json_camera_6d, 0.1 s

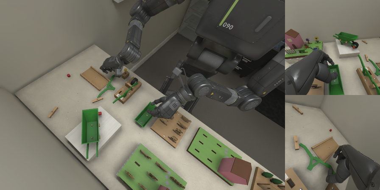R -181 -115 751, -13 47 87, -94 -33 4, 25, tips 16 18 107, 17 72 108, 7 44 74, -10 41 66, -21 39 59. L 40 57 596, -60 13 79, 47 -75 48, 13, tips 15 -27 124, 16 -67 126, 6 -43 75, -10 -40 66, -21 -39 60. Base. Camera 1457, 13 -47 -87
{"right": {"position": [-0.181, -0.115, 0.751], "rotation": [-0.306, 0.815, -0.492, -0.943, -0.332, 0.038], "gripper": 0.025, "thumb": [0.016, 0.018, 0.107], "index": [0.017, 0.072, 0.108], "middle": [0.007, 0.044, 0.074], "ring": [-0.010, 0.041, 0.066], "little": [-0.021, 0.039, 0.059]}, "left": {"position": [0.040, 0.057, 0.596], "rotation": [-0.651, -0.653, -0.386, 0.466, -0.746, 0.476], "gripper": 0.013, "thumb": [0.015, -0.027, 0.124], "index": [0.016, -0.067, 0.126], "middle": [0.006, -0.043, 0.075], "ring": [-0.010, -0.040, 0.066], "little": [-0.021, -0.039, 0.060]}, "base": [0.000, 0.000, 0.000]}

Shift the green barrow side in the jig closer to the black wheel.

{"right": {"position": [-0.181, -0.114, 0.754], "rotation": [-0.307, 0.815, -0.492, -0.943, -0.332, 0.038], "gripper": 0.014, "thumb": [0.017, 0.028, 0.106], "index": [0.017, 0.067, 0.108], "middle": [0.007, 0.044, 0.074], "ring": [-0.010, 0.040, 0.067], "little": [-0.021, 0.039, 0.059]}, "left": {"position": [0.040, 0.057, 0.596], "rotation": [-0.651, -0.653, -0.387, 0.466, -0.746, 0.475], "gripper": 0.013, "thumb": [0.015, -0.026, 0.124], "index": [0.016, -0.067, 0.126], "middle": [0.006, -0.043, 0.075], "ring": [-0.010, -0.040, 0.065], "little": [-0.021, -0.039, 0.060]}, "base": [0.000, 0.000, 0.000]}
